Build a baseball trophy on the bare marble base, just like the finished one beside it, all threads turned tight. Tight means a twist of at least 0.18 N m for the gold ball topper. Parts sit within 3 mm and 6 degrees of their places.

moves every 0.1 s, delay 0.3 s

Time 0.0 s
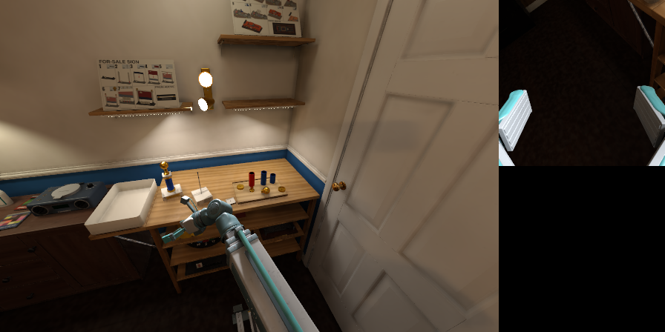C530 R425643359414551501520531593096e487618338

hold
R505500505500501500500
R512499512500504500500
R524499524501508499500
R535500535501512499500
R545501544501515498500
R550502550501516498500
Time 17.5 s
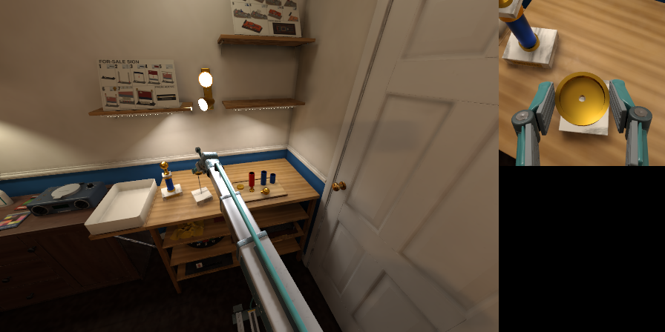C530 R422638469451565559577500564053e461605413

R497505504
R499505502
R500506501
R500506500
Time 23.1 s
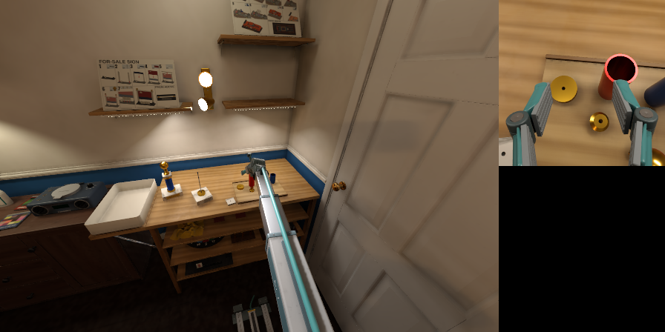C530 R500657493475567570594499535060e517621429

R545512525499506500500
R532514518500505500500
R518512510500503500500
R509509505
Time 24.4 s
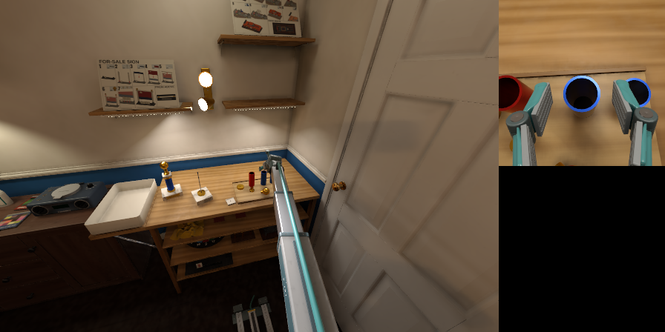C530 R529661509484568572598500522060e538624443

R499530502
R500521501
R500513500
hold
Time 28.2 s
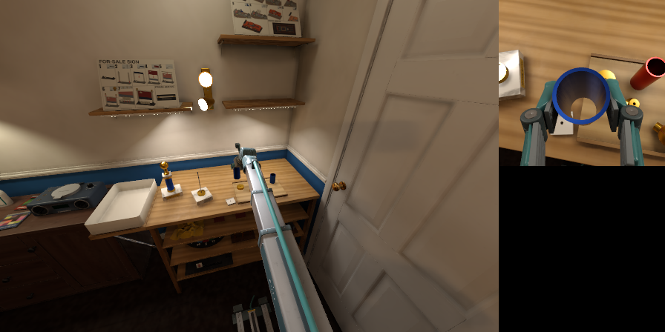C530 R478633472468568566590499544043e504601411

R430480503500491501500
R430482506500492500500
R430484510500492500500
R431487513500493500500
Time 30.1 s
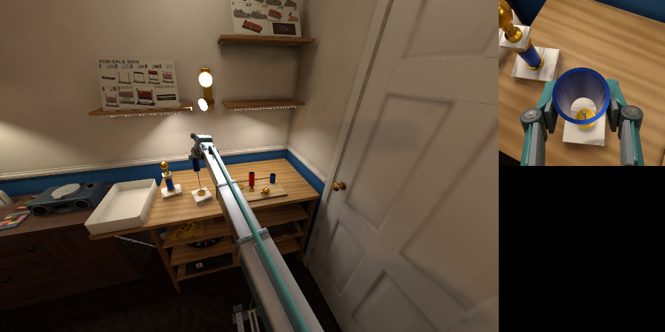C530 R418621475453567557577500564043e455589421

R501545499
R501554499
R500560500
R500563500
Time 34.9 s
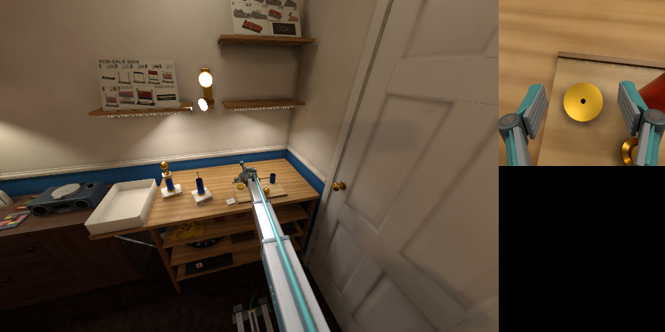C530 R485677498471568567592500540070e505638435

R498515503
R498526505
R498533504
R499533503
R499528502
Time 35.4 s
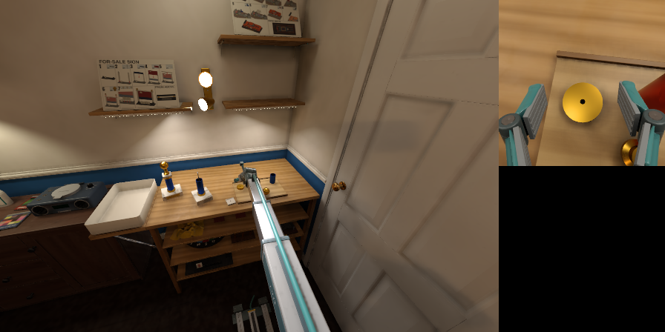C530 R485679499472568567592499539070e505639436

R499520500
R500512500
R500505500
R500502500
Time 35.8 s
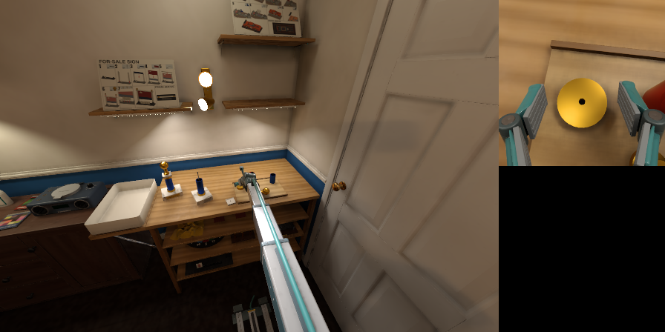C530 R484689500471568567592499539070e505648437

R500501500499500500460
R500501500499500500460
R500500500500500500460
R500500500500500500460
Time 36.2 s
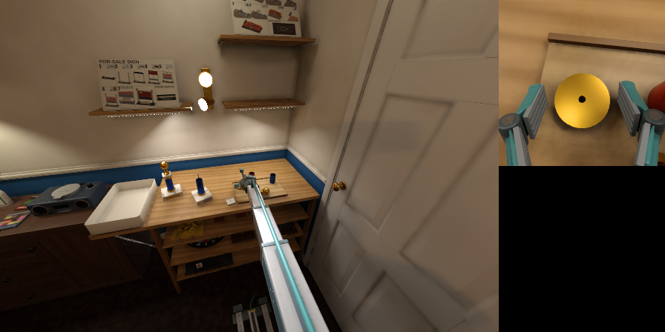C530 R484692500471568567592499539070e505651437

R500500500500500500460
R500500500500500500490
R500500500500500500490
R500500500500500500490
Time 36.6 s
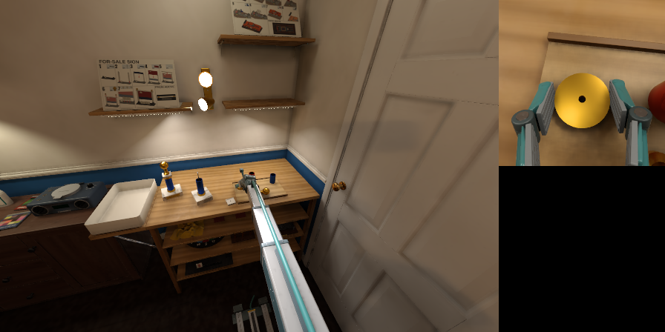C530 R484692500471568567592500539053e505651437

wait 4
R500490500
R499478499
R497461495
R492449490500499500500
R486442482500498500500
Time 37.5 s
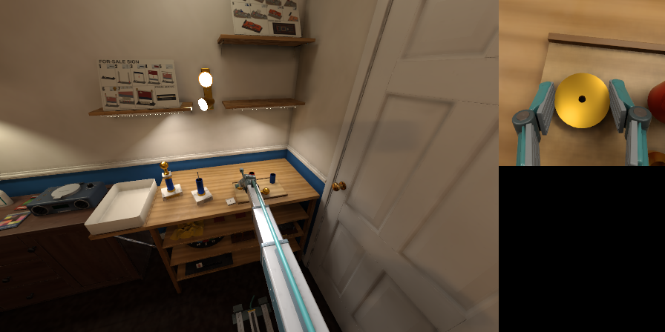C530 R484691500471568567592500539053e505650437

R481440475500497500500
R476442469500496500500
R472445465500495501500
R466449463500494501500
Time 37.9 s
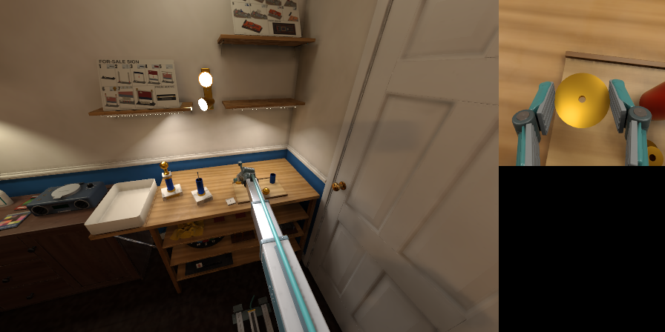C530 R481675496471569567591500541053e503638435

R463451461500494500500
R459455462500494500500
R455459462500493500500
R450463465500492500500
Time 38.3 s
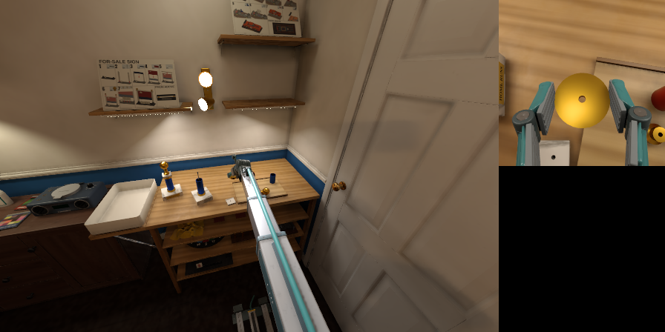C530 R472657485467568565589500545053e497622425

R445468468500492500500
R439474473500491501500
R436481479500491501500
R436489486500491501500
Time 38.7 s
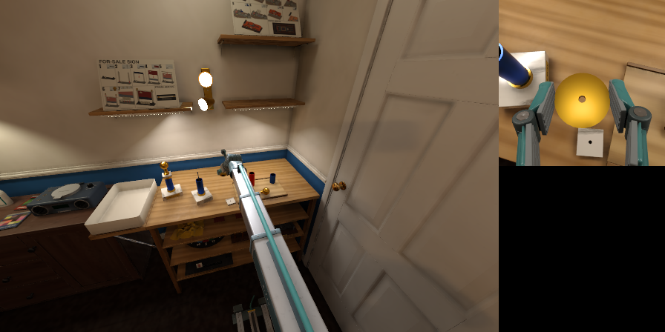C530 R457643473462569562585500552053e488610415

R441495492500492500500
R453499497500494500500
R467501500
R480502501
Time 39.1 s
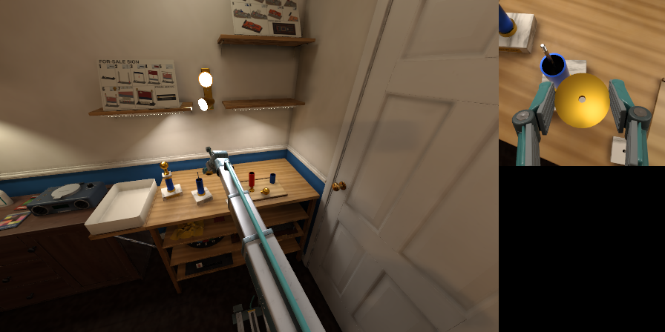C530 R437637467456568558580500560053e473603411

R489501501500499500500
hold
R498500500
hold
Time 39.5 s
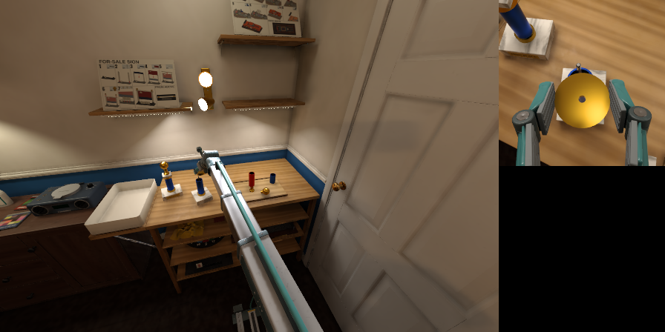C530 R426638466454568556577500563053e463603412

hold
R497500504
R493501508
R488501514
R485502518
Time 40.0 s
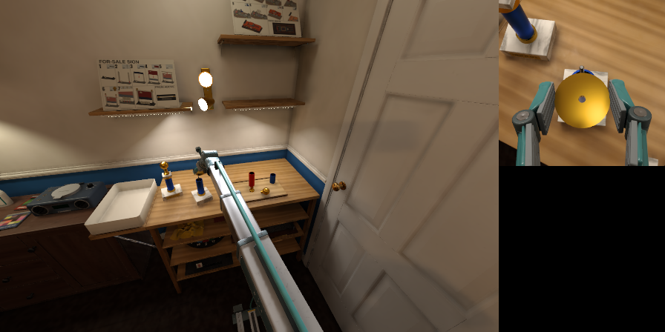C530 R425638466454569556577500564053e462603412

R485503518
R487505516
R491506511
R494507507
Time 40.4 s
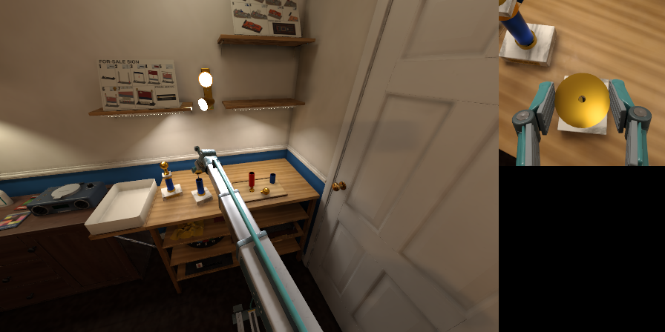C530 R421638471454569556577500564053e459603416

R497506503
R499506501
R500506500
R500506500
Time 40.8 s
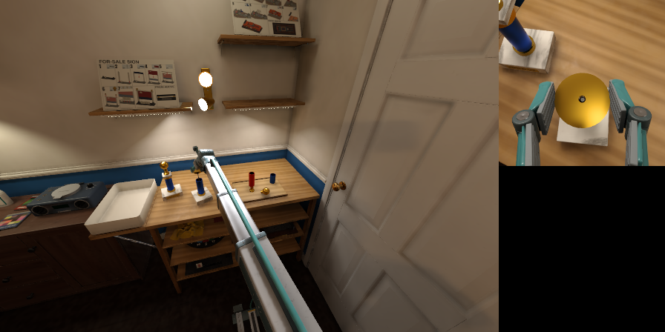C530 R418640474454569556577500564053e456605420

R500505500
R500505500
hold
hold
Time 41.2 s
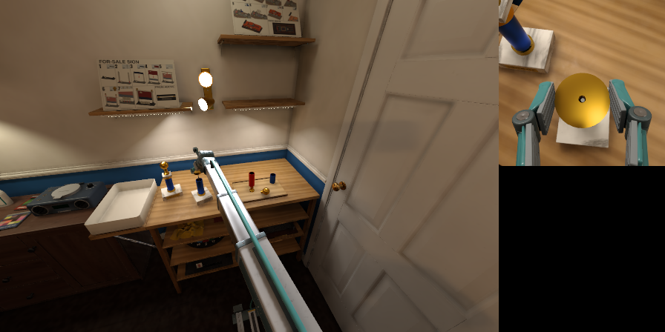C530 R418642475454568556577500564053e455607421

hold
hold
R500508500
R500516500
R500526500
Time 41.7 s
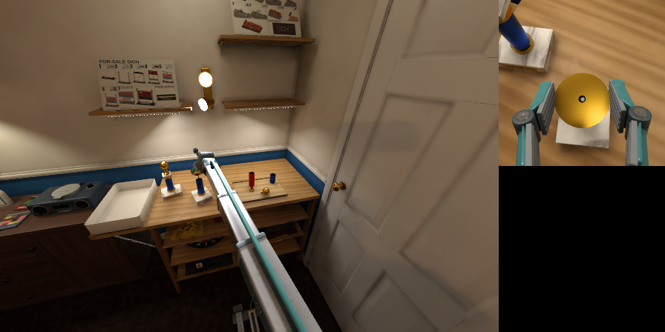C530 R418643475454569556577500564053e455608421

R500532500
R500530500
R500523500
R500516500
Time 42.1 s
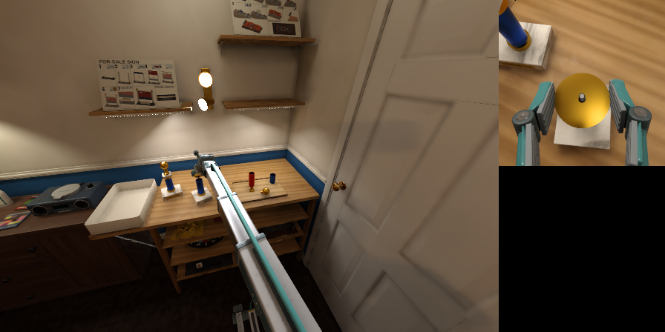C530 R418648475454568556577500564053e455611421

R500512500
R500508500
hold
hold
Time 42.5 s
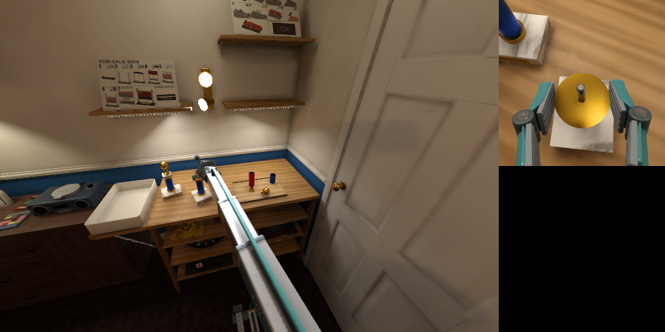C530 R418656475454568556577500564053e455619420

hold
R500501500500500500515
hold
hold
R500500500
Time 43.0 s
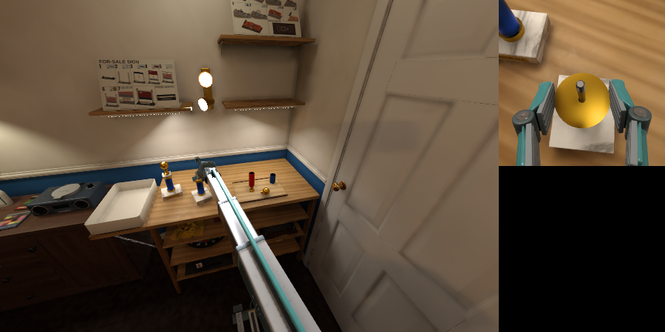C530 R418657475454568556577500564053e455620420

hold
hold
hold
hold
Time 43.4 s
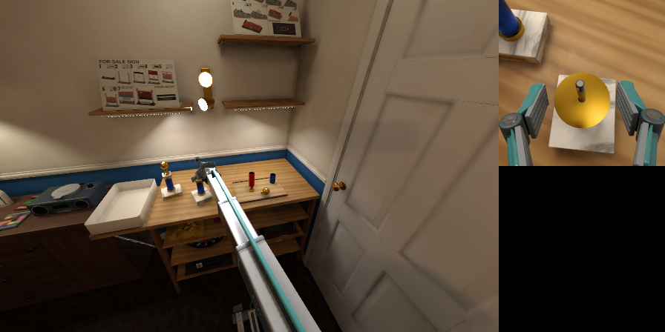C530 R418658475454568556577500564068e456621420

R506495493
R512491486500499500500
R523489480499495498500
R531490479497491496500
R538496483496485494500
R541502488495481493500
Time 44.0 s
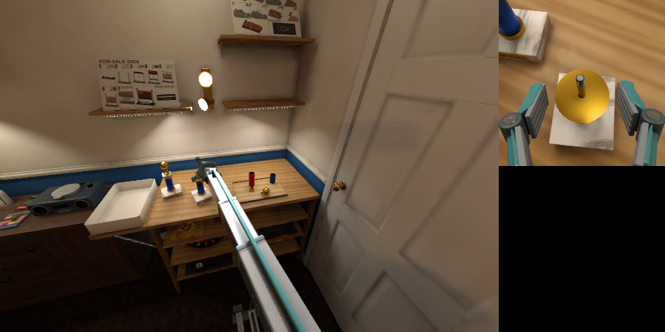C530 R420656473454568556577500564068e457619419

R541506492494478493500
R538509495494477494500
R534510497495476495503
R532510498495476496500
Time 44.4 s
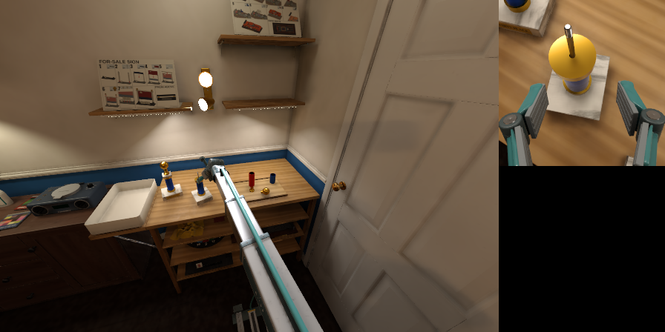C530 R431654467450573547568498574068e468616417

R530510499495476497500
R528511499496476498500
R527512499496475499500
R526512499497475500500
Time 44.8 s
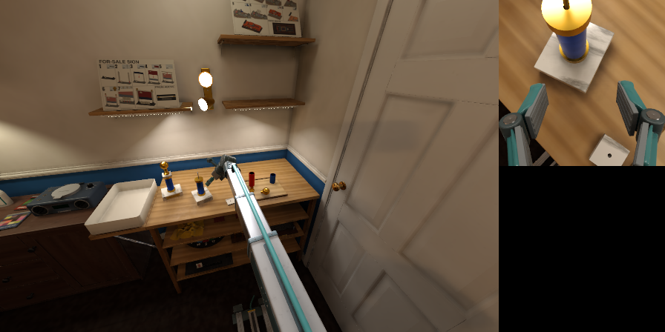C530 R442658466445579529546499589069e481615426

R526512499497475501500
R526513499498476502500
R526515499499476503500
R526516499499476504500
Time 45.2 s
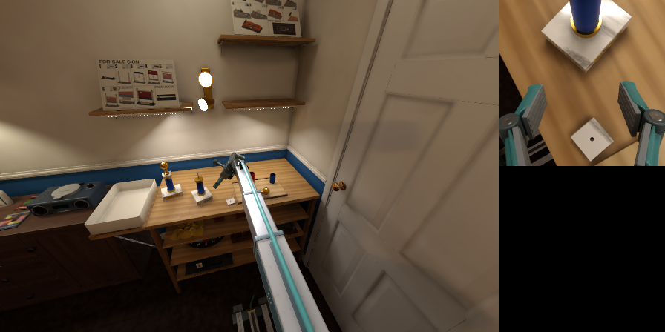C530 R451661465441580510520503598071e491618436

R526518499500476505500
R526521499500476506500
R525525498500477507500
R522527498501479507500
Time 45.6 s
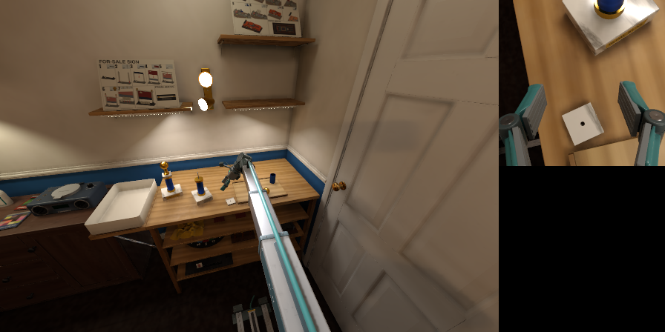C530 R460666465439579492493504600071e499622445

R518526498501483506500
R512521498501488505500
R507514498500492503500
R503509499
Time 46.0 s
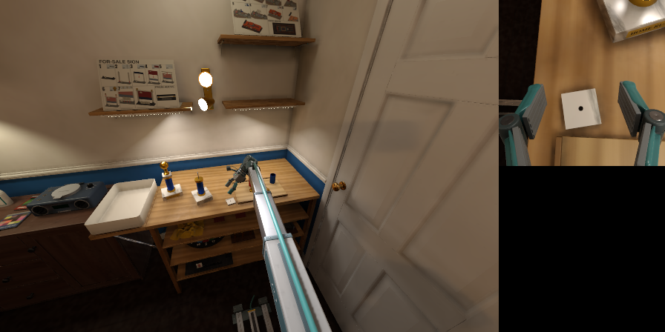C530 R468673464437574476467503594071e507631453

hold
R501502500500499500500
hold
hold
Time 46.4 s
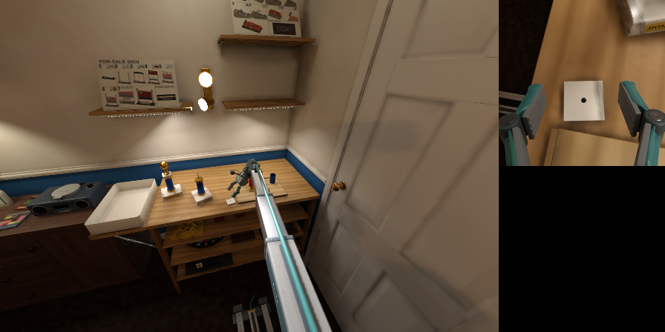C530 R471679464437571469456500590071e510638456

R500500500
hold
R499504499
R497511499500501500500
R495521499500502500500
R495530498500503500500
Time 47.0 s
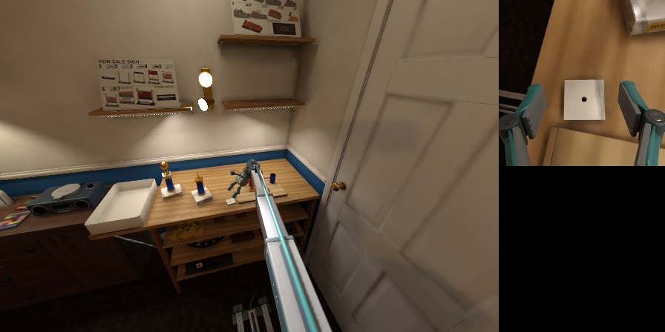C530 R471679464437571469455500590071e510638457

R496534498
R498531499
R499523500
R499516500
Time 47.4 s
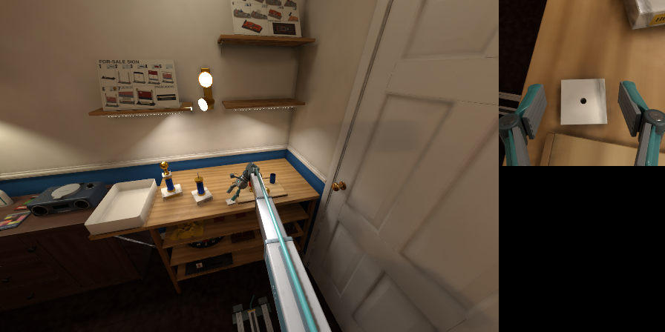C530 R470686463437571470457500591071e509643456

hold
R500504500
hold
R500501500500500500460
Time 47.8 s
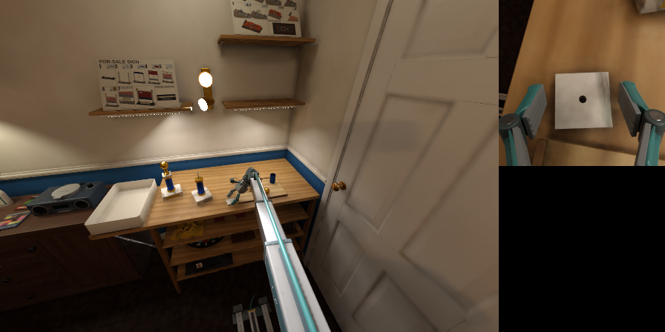C530 R469694463436571470458500591071e509651455

R500500500500500500460
R500500500500500500460
hold
R500500500500500500460
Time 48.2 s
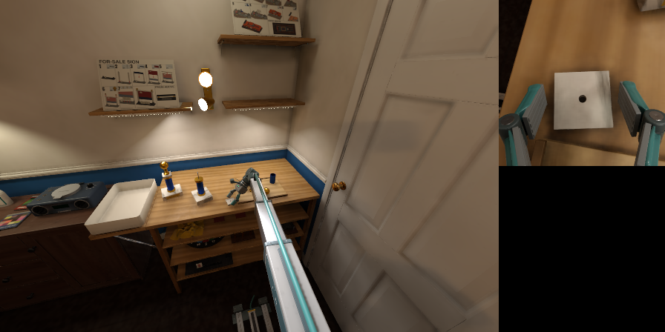C530 R469694463436571471458500591071e509652455

R500500500500500500490
R500500500500500500490
R500500500500500500490
hold
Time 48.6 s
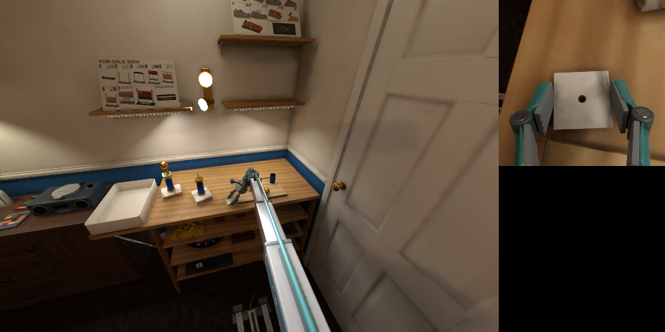C530 R469694463436571471458500591056e509652455

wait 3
R500490500
R499479500
R497462502
R494449503
R490440507500499500500
R485436509
R480435512500498500500
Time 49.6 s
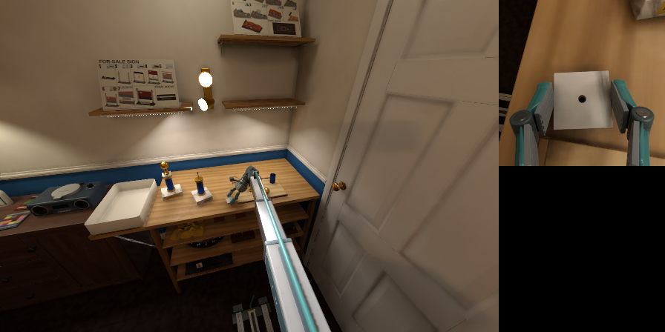C530 R469689463436571471458500591056e509647455

R476436514500498500500
R472438517500497500500
R468441519
R462446521500497501500
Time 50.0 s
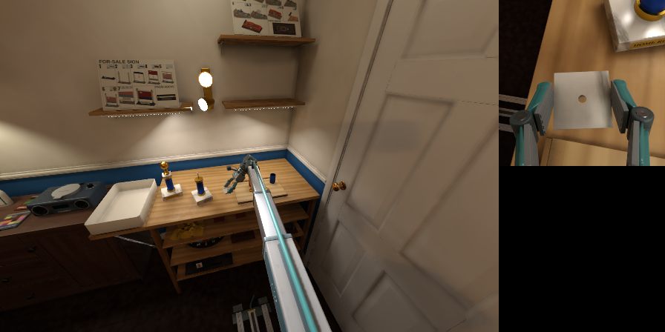C530 R465669466437572470457500590056e505629458

R457451522500496501500
R451460522500495501500
R446469521499495500500
R446481517500495500500
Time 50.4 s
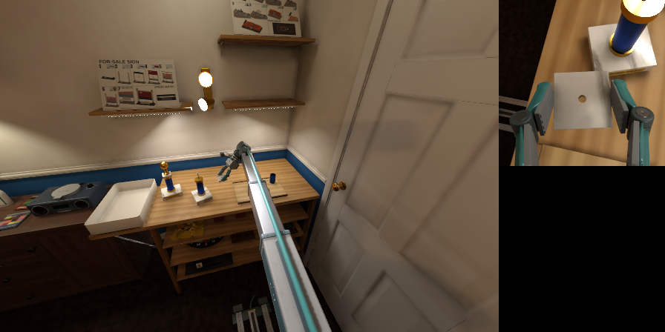C530 R455650472438572468455500589056e495612465

R450490512500496500500
R462497506500497500500
R473500503500498500500
R485501501
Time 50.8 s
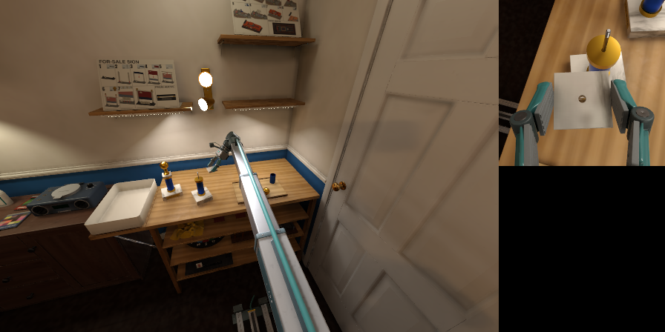C530 R438639479440572464450500586056e479601475

R492500500500499501500
R496500500
hold
hold
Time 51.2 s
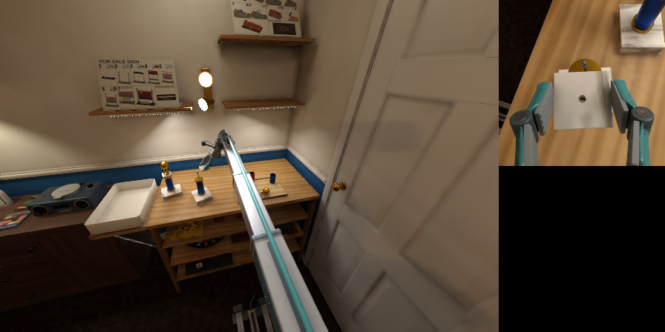C530 R428638480441572463447500585056e469601478

hold
R496500497
R491500494
R485501490
R481501488
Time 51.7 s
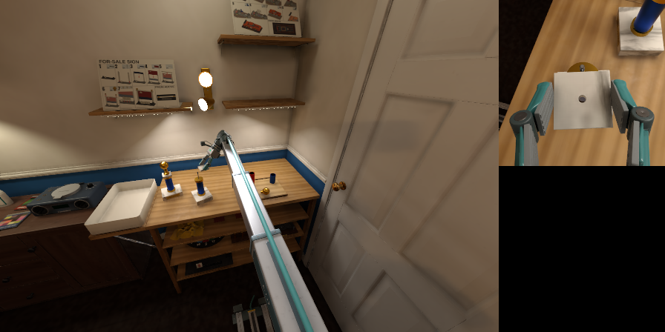C530 R427638480441571462446500584056e468601478

R481502489
R484502490
R488503493
R493504495
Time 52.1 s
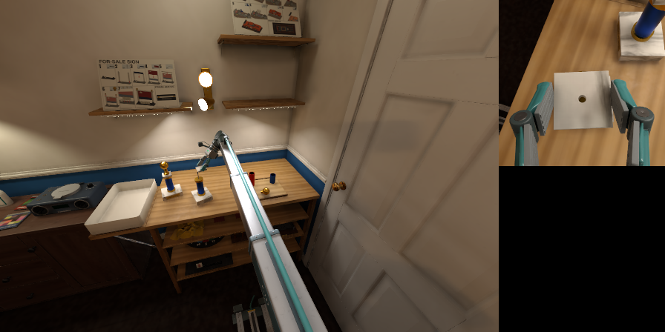C530 R423638478441571462446500584056e464601476

R496505498
R499505499
R500505500
R500505500
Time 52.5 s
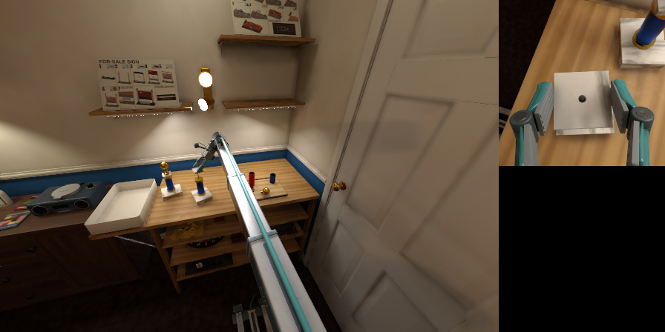C530 R419639475441571462446500584056e460602473

R500504500
hold
hold
hold
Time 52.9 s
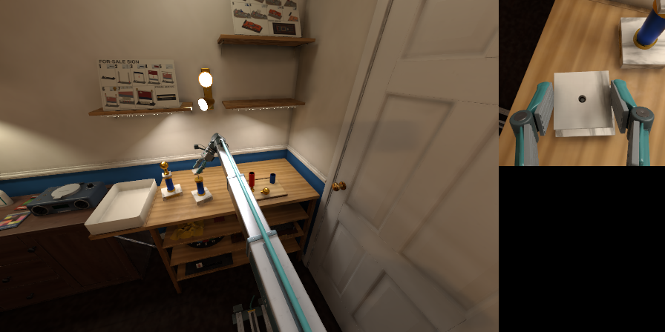C530 R418641475441571462446500584056e460604473

R500509500
R500518500
R500527500
R501531500
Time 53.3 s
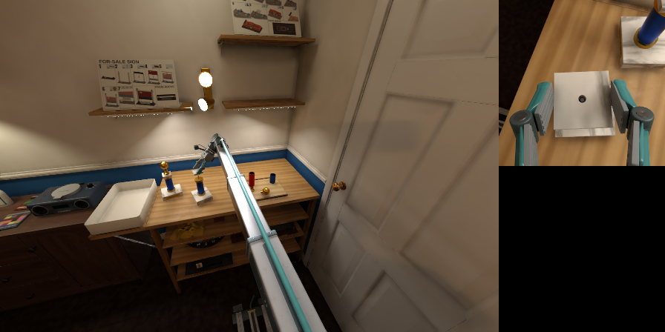C530 R418642475441571462446500584056e460604473

R501527500
R501520500
R500511500
hold
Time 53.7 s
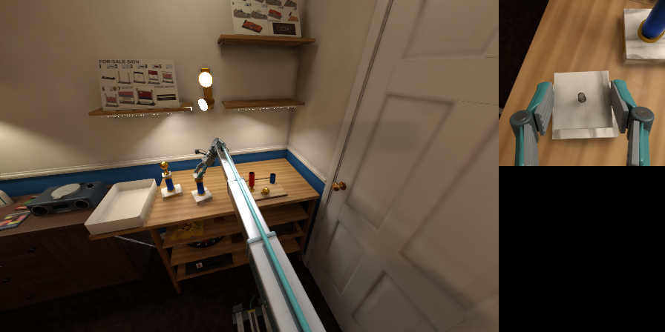C530 R418650475441571462446500584056e460611473

hold
hold
R500501500500500500514
hold
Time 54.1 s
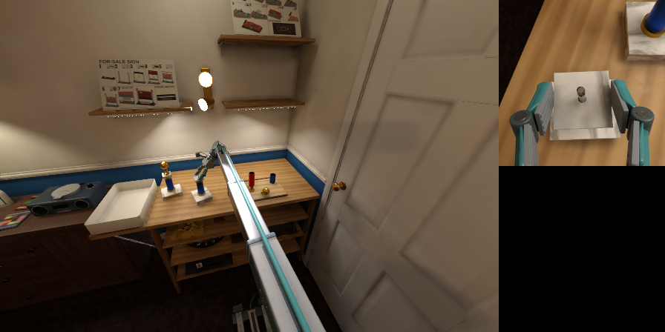C530 R418654475441571462446500584056e460615473

hold
hold
hold
hold
hold
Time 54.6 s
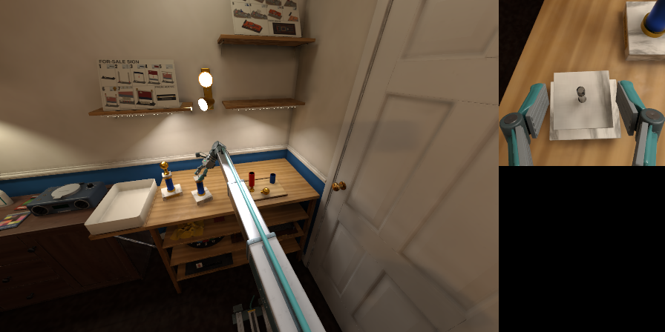C530 R418654475441571462446500584069e460616473

hold
R508495505
R516490510500501499500
R529485516500506498500
R537484519500513496500
R543488518499519495500
R545492515499522494497
